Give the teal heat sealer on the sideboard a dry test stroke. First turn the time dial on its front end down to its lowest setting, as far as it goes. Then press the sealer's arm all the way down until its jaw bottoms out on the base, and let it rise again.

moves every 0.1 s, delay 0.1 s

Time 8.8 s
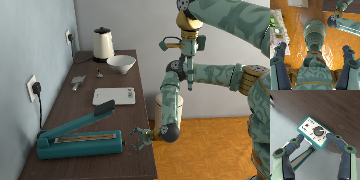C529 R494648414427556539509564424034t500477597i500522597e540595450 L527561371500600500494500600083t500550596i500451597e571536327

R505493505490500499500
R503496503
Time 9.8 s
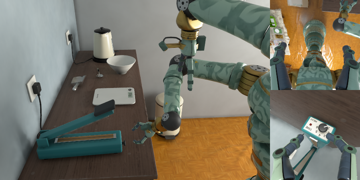C529 R496645415428562530510553416034t500477597i500522597e544593457 L527561371500600500494500600083t500550596i500451597e571536327

hold
R501488502497501498500t500505500i500495500
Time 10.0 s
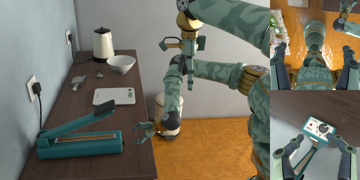C529 R496645416428562530510553416034t500477597i500522597e544593458 L527561371500600500494500600083t500550596i500451597e571536327

R502473503495501496500
R502461503494502493500t500506500
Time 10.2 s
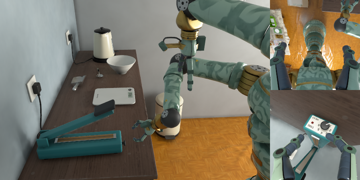C529 R496641416429564529511550414030t500479597i500520597e545591458 L527561371500600500494500600083t500550596i500451597e571536327

R501453503492503491500t500506499i500495500
R498450503491503490500t500506499i500495500e510470507
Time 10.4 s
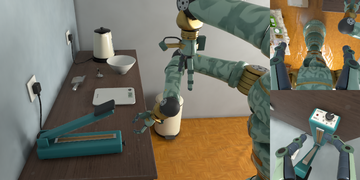C529 R496632416434570527512546412024t500482597i500518597e547587461 L527561371500600500494500600083t500550596i500451597e571536327

R494450503491502490500t500506500e508471502
R489451503490503489500i500495500
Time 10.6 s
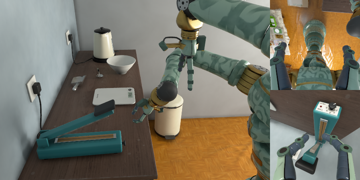C529 R496621417440576523513538409018t500486596i500515597e549581463 L527561371500600500494500600083t500550596i500451597e571536327

R483454502489503488500t500504500i500495500
R477462501488503487500t500505500i500495500
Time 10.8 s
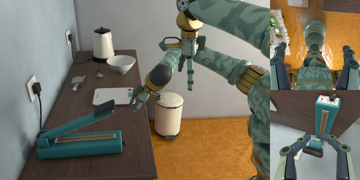C529 R493610417447583518514530406013t500489597i500513597e551576463 L527561371501600500494500600083t500550596i500451597e570536327

R473471500488504487500i500495500
R469483499488504487500t500503499i500495498
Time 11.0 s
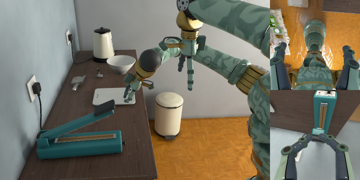C529 R487602417456589512514520403007t500491596i500510597e550573461 L527561371500600500494500600083t500550596i500451597e571536327

R467493499489503488500t500514492i500479488
R468504498490503490500t500505498i500493497
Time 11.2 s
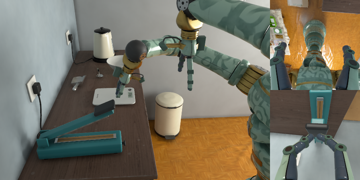C529 R480599416465594505513510401002t500493596i500507596e546573455 L527561371500600500494500600083t500550596i500451597e571536327

R471513498492503492500t500512494i500484491
R479517499t500505498i500494497
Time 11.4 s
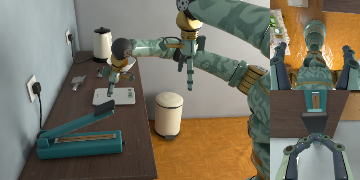C529 R473601415472596499512502401000t500496595i500503594e542574448 L527561371500600500494500600083t500550596i500451597e571536327

R487518500499500499500t500501500i500499500
R495512502500500500500t500498500i500502501
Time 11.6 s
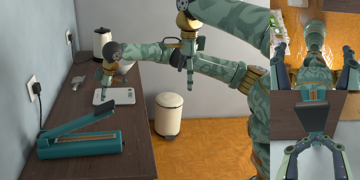C529 R468604415474597497511500401000t500496595i500503594e539576441 L527561371500600500494500600083t500550596i500451597e571536327

Rt500500499i500499500
Rt500501499
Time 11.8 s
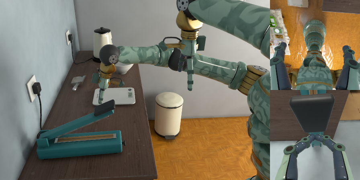C529 R466606415475597497511500401000t500495595i500504595e538578438 L527561371500600500494500600083t500550596i500451597e571536327

Rt500508497i500489495
Rt500514493i500481488
Rt500514492i500481487
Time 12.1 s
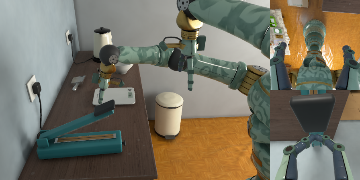C529 R466606415475597497511500401000t500496595i500503595e538578438 L527561371500600500494500600083t500550596i500451597e571536327

R505501501t500497501i500504502
Rt500496501
Rt500496501i500505502
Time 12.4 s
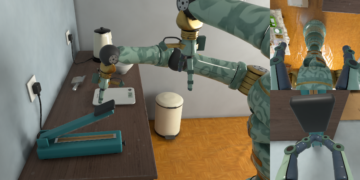C529 R466606415475597497511500401000t500496595i500503594e538578438 L527561371500600500494500600083t500550596i500451597e571536327

Rt500498501
Ri500501501
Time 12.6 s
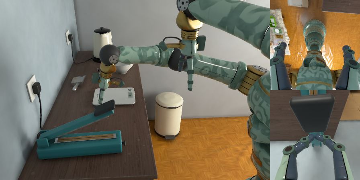C529 R466606415475597497511500401001t500493596i500506596e538577438 L527561371500600500494500600083t500550596i500451597e571536327

hold
R506505501
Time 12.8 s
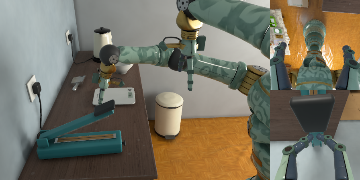C529 R466606415475597497511500401004t500492596i500507597e538577438 L527561371500600500494500600083t500550596i500451597e571536327

R509512502t500501500i500499500
R512519503
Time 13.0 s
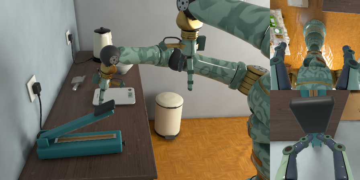C529 R467607415475597497511500401003t500492596i500507597e538578439 L527561371500600500494500600083t500550596i500451597e571536327

R515524503500500501500e502504512
R515528502
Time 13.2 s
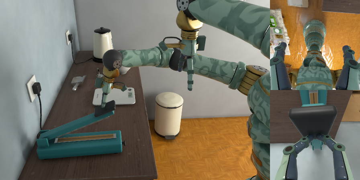C529 R469611415474597497511500401002t500493596i500506597e539579442 L527561371500600500494500600083t500550596i500451597e571536327

R514530502
R513531502
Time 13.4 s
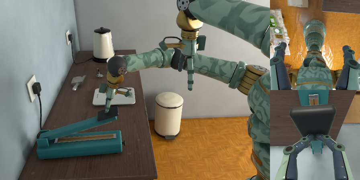C529 R472617415474596497511500401001t500493596i500506597e540580447 L527561371500600500494500600083t500550596i500451597e571536327

R511531502
R509530502
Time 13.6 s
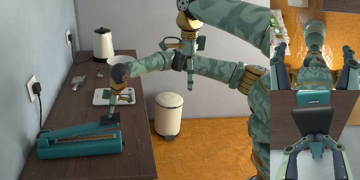C529 R474623416474596497511500401001t500494596i500506597e541583450 L527561371500600500494500600083t500550596i500451597e571536327

R507527502
R506522502
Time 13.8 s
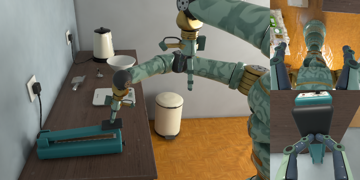C529 R475629416474596497511500401001t500494596i500506597e541586452 L527561371500600500494500600083t500550596i500451597e571536327

R504516501
R503511501
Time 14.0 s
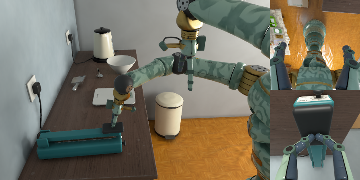C529 R476633416474596497511500401000t500494596i500505596e542588452 L527561371500600500494500600083t500550596i500451597e571536327

Ri500501501
Rt500499501i500502501
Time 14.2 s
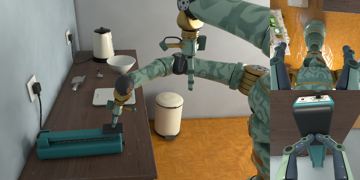C529 R476633416473596497511500401000t500494596i500505596e542589453 L527561371500600500494500600083t500550596i500451597e571536327

hold
hold
R501498501t500498502
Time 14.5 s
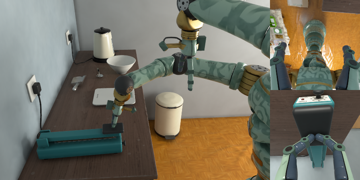C529 R476633416473596497511500401000t500494595i500505596e542589453 L527561371500600500494500600083t500550596i500451597e570536327

R499487501t500502500i500496499
R496473500t500506497i500489495
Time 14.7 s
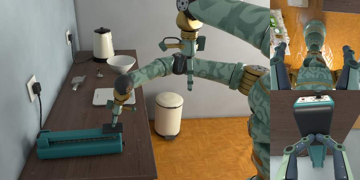C529 R476631416474596497511500401000t500495596i500506596e541589452 L527561371501600500494500600083t500550596i500451597e570536327

R494466500t500509496i500485493e494481483 Le495502505
R491464499t500506498i500491496e492480477
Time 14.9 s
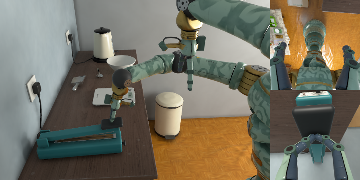C529 R474625416474596497511500401000t500496595i500503596e541586451 L527561371500600500494500600083t500550596i500451597e570536327

R489464499t500503499i500494498e491482472
R489465499t500501499i500496498
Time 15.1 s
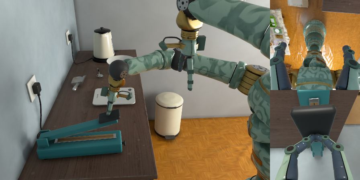C529 R472617416474597497511500401000t500497595i500503596e540582448 L527561371500600500494500600083t500550596i500451597e570536326

R491466499t500501500i500497499
R499471500t500501500i500498499
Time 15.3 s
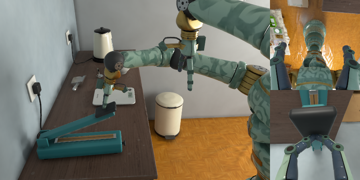C529 R469609415474597497511500401000t500496595i500503596e539579444 L527561371501600500494500600083t500550596i500451597e570536326

R506477501t500498501i500503501
R507487502
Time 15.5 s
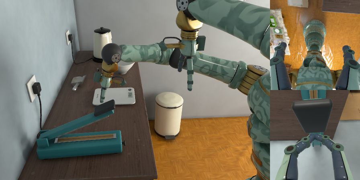C529 R468603415474597497511500401000t500495596i500504596e539576440 L527561371500600500494500600083t500550596i500451597e570536326

hold
hold
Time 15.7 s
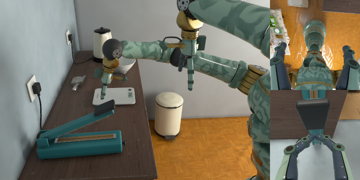C529 R469601415474596497511500401001t500494596i500506597e539575440 L527561371500600500495500600083t500550596i500451597e570536326

hold
R513492502t500494500i500506500
R524483503t500482500i500518500
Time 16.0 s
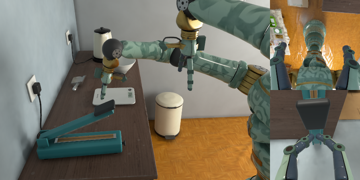C529 R469601415474596497511500401001t500494596i500506597e539575440 L527561371500600500494500600083t500550596i500451597e570536326

R536481506t500471500i500529500
R545482507t500466500i500537500e518487528
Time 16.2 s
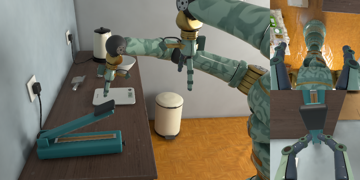C529 R473597415474596497511500401012t500488597i500511597e541573445 L527561371500600500494500600083t500550596i500451597e570536326

R549486507t500473499i500530499e520488528
R548491506t500483499e518493524
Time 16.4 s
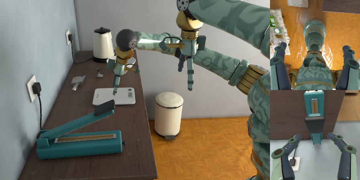C529 R482593417474596497511500401052t500467598i500531598e546571453 L527561371500600500494500600083t500550596i500451597e570536326

R540495505e514495517
R530498504
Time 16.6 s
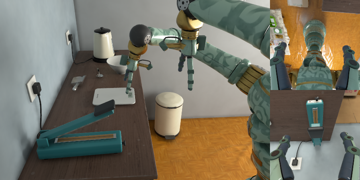C529 R492591418473596497511500401083t500453597i500547597e551569460 L527561371500600500494500600083t500550596i500451597e570536326

R516500502i500501500
R506500501
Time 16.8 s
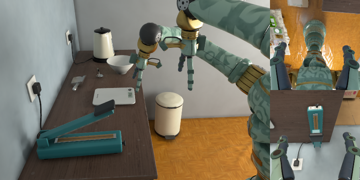C529 R499590419474596497511500401083t500450597i500549597e554569463 L527561371500600500494500600083t500550596i500451597e570536326

R502501501
hold
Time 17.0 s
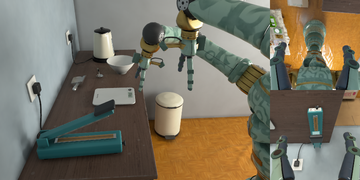C529 R500590419474596497511500401083t500450597i500549597e554569464 L527561371500600500494500600083t500550596i500451597e570536326

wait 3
R501501500
hold
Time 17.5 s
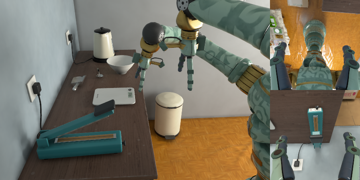C529 R500590419474596497511500401083t500450597i500549597e554569464 L527561371500600500494500600083t500550596i500451597e570536326

hold
hold
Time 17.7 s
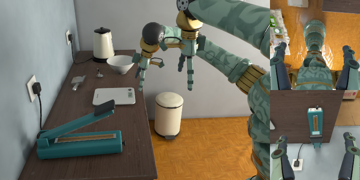C529 R499590419474596497511500401083t500450597i500549597e554569464 L527561371500600500494500600083t500550596i500451597e570536326

hold
hold
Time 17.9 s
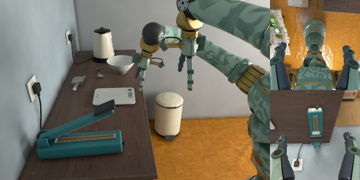C529 R499590419474596497511500401083t500450597i500549597e554569464 L527561371500600500494500600083t500550596i500451597e570536326

hold
hold
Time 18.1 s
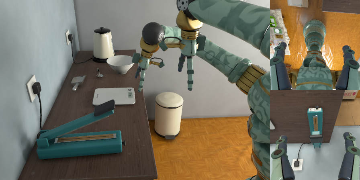C529 R499590419474596497511500401083t500450597i500549597e554569464 L527561371500600500494500600083t500550596i500451597e570536326

hold
hold
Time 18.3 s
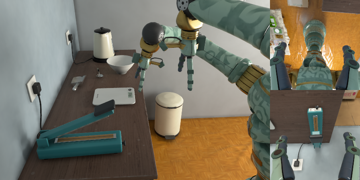C529 R499590419474596497511500401083t500450597i500549597e554569464 L527561371500600500494500600083t500550596i500451597e570536326

done
